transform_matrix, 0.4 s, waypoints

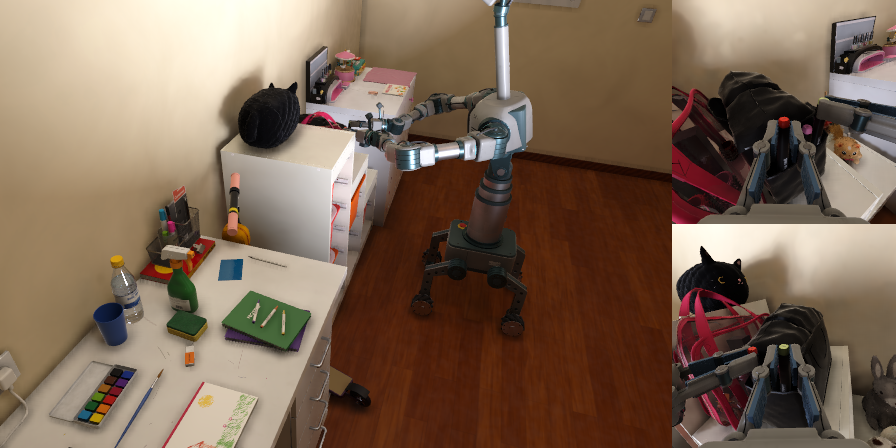R 697 -47 119, 90 43 10, 45 -87 -22, 14. L 701 29 112, 87 -48 -12, -49 -85 -21, 14. Base. Camera 210 2045 1053, 21 -79 -58, -96 -28 4
right matrix: 0.005 0.445 0.895 0.697 -0.239 -0.869 0.434 -0.047 0.971 -0.216 0.102 0.119; gripper: 0.014
left matrix: 0.004 -0.491 0.871 0.701 -0.239 -0.846 -0.476 0.029 0.971 -0.207 -0.120 0.112; gripper: 0.014
base: 0.000 0.000 0.000

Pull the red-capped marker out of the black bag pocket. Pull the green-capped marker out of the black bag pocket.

right matrix: 0.007 0.437 0.900 0.697 -0.239 -0.873 0.425 -0.049 0.971 -0.218 0.098 0.129; gripper: 0.009
left matrix: 0.011 -0.493 0.870 0.700 -0.237 -0.846 -0.477 0.026 0.972 -0.201 -0.126 0.122; gripper: 0.009
base: 0.000 0.001 0.000
